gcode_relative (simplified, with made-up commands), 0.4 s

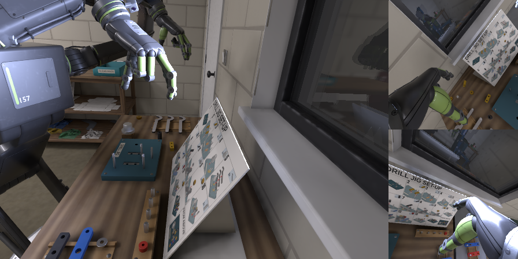R 584 -83 352, 0 0 -100, 100 0 0, 96, tips 15 -12 123, 23 106 124, 6 106 125, -10 40 66, -21 39 60. L 470 286 382, 0 0 -100, -100 0 0, 96, tips 15 12 123, 23 -106 124, 6 -106 125, -10 -39 70, -22 -39 63. Base. Camera 835 -488 478, -29 86 -43, 94 34 6

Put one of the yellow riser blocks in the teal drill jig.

T1 G91 G1 X-2.7 Y-6.1 Z0.7 A0.2 B-0.1 C0.0 S96.0
T2 G91 G1 X-2.6 Y-6.4 Z2.3 A0.2 B-0.1 C0.0 S96.0
T2 M100 (ring) -0.1 -1.2 -3.3
T2 M100 (little) 0.9 -0.5 -2.1
M100 (base) 12.8 19.3 1.5
